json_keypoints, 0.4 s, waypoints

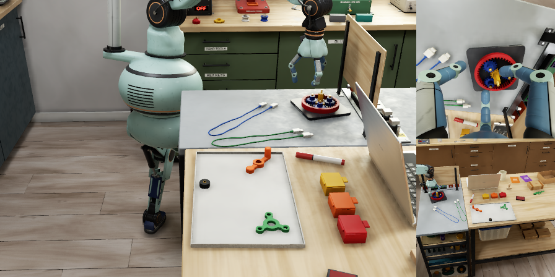R -167 -617 972, -1 0 -100, 11 -99 0, 63, tips 0 -48 147, 31 18 137, -31 18 137. Base. Camera -1751 -966 1621, 80 37 -48, 42 -91 0
{"arm": {"points": [-165.8, -616.4, 1091.8, -171.3, -575.7, 971.7, -162.1, -658.1, 972.0], "thumb": [0.0, -47.9, 146.7], "index": [30.5, 17.5, 137.3], "middle": [-30.6, 17.5, 137.4]}, "base": [0.0, 0.0, 0.000]}

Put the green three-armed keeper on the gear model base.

{"arm": {"points": [-165.9, -616.6, 1091.6, -170.4, -584.3, 971.6, -163.2, -649.7, 971.7], "thumb": [0.0, -30.3, 135.8], "index": [26.5, 15.5, 132.3], "middle": [-26.6, 15.5, 132.4]}, "base": [-15.6, 19.1, 0.000]}
